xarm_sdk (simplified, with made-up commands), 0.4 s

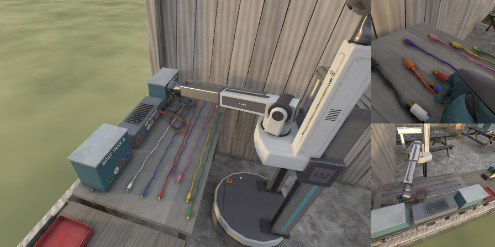R 664 -413 31, 19 -38 -90, -98 -14 -15, 10, tips 17 27 104, 18 68 105, 6 36 87, -9 32 78, -18 32 70. Base. Camera 378 944 902, 16 -77 -62, -98 -21 2
arm.set_servo_cartesian([664.2, -412.5, 31.3, -170.9, -23.8, -85.4])
arm.set_gripper_position(94)
arm.move_thumb(17.0, 26.8, 104.1)
arm.move_index(17.5, 68.3, 104.9)
arm.move_middle(6.5, 35.8, 86.6)
arm.move_ring(-8.6, 31.7, 78.3)
arm.move_little(-18.2, 32.2, 70.1)
base.move(0.0, 0.0, 0.0)

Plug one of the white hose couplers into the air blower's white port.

arm.set_servo_cartesian([665.9, -428.7, -0.6, -170.9, -23.7, -85.9])
arm.set_gripper_position(89)
arm.move_thumb(16.7, 26.8, 104.0)
arm.move_index(17.7, 67.6, 104.9)
arm.move_middle(6.4, 35.6, 86.2)
arm.move_ring(-8.6, 31.0, 77.3)
arm.move_little(-17.9, 32.3, 70.5)
